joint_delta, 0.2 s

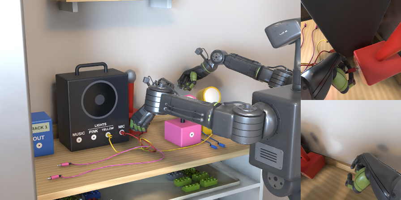R joints 90 18 -68 43 83 -57 35, 732 -97 152, 4 54 -84, 100 -5 1, 8, tips 18 31 107, 18 63 108, 7 44 74, -10 40 66, -22 39 59. L joints 95 19 -100 63 66 -83 144, 679 163 32, 42 -29 -86, -8 -96 29, 1, tips 17 -35 105, 19 -56 108, 6 -45 63, -10 -42 56, -22 -42 51. Torso joints 351. Base. Camera -835 1152 627, 80 -55 -25, -57 -82 0

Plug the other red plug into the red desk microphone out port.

R500500500499500500500499t500500500i499500500m500500500r500500500l500500500 L499496500495498501501499t504473481i507527477m500499500r500500500l500500500 B500500500
